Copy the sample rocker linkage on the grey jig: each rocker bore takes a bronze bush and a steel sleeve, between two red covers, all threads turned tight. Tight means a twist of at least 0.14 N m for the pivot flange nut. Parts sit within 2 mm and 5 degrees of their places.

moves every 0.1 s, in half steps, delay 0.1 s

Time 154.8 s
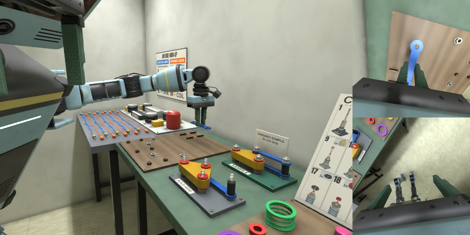C513 R466506306500600500492501400110e436481240 L524560469501600500413501451017e449519481

L503500390e532496472
L504502388
L504500388
L504500388
L503500390e540496452
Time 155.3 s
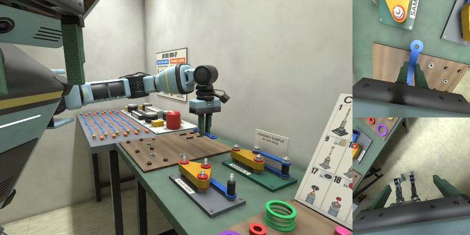C513 R466506306500600500492500400110e436481240 L525560438501600500413501450017e457519473

L504500388e541490447
L505498390
L505498390
L503502390
L503500390
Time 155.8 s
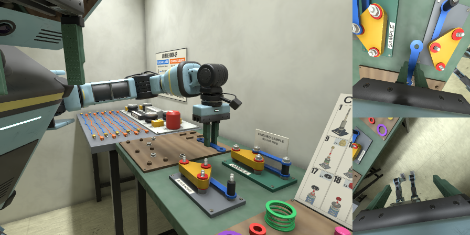C513 R466506306501600500492501400110e436481240 L526560407500600500413500451017e468518457

L503500396e529492427
L503502408
L502508434
L500512464
L502508484
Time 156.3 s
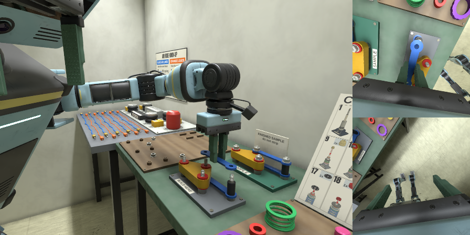C513 R466506305500600500492501400110e436481240 L526561381500600500413500451017e476517439

L500502496
hold
hold
L500502502
L500504502
L500510500
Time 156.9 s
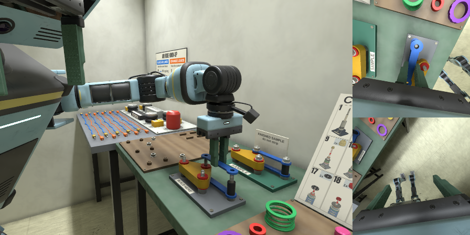C513 R466506306500600501492501400110e436481240 L527562379500600499413500451017e476518437

L500514500
L500522500
L500524500
L500520500
L500512500
